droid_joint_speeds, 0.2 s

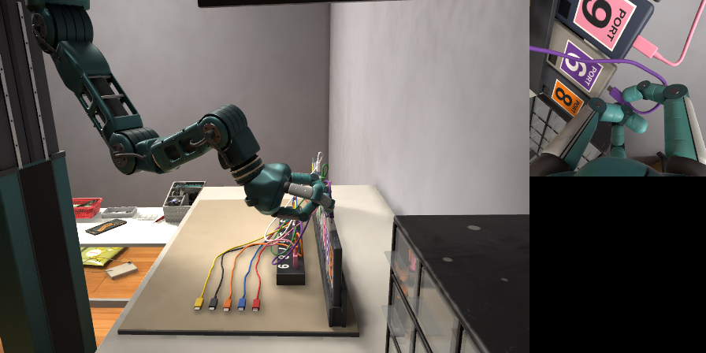R joints 23 35 78 14 -89 -32, 704 -162 172, 91 16 -39, 38 10 92, 24, tips 0 29 107, 14 8 136, -14 8 136. Torso joints 731. Base. Camera 759 -858 436, -23 93 -27, 97 24 -3

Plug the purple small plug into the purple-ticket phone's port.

[0.00, 0.00, -0.04, 0.00, 0.04, -0.01, 0.94, 0.000, 0.000, 0.000, 0.000, 0.000, 0.000, 0.000, 0.000, 0.000, 0.000, 0.000, 0.000, 0.00]
